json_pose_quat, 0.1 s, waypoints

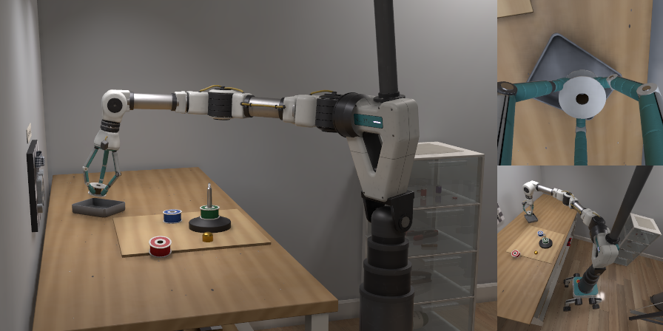R 674 -636 73, 18 -13 -97, 54 -81 21, 22, tips 0 -18 198, 14 8 198, -15 10 198. Base. Camera 1322 1380 538, -51 -84 -18, -86 52 -1
{"arm": {"position": [0.674, -0.636, 0.073], "rotation": [0.088, 0.950, 0.292, 0.069], "gripper": 0.022, "thumb": [0.000, -0.018, 0.198], "index": [0.014, 0.008, 0.198], "middle": [-0.015, 0.010, 0.198]}, "base": [0.000, 0.000, 0.000]}

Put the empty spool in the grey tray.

{"arm": {"position": [0.677, -0.650, 0.053], "rotation": [0.089, 0.950, 0.292, 0.069], "gripper": 0.008, "thumb": [0.000, -0.011, 0.196], "index": [0.005, 0.002, 0.195], "middle": [-0.005, 0.005, 0.195]}, "base": [0.001, 0.000, 0.001]}
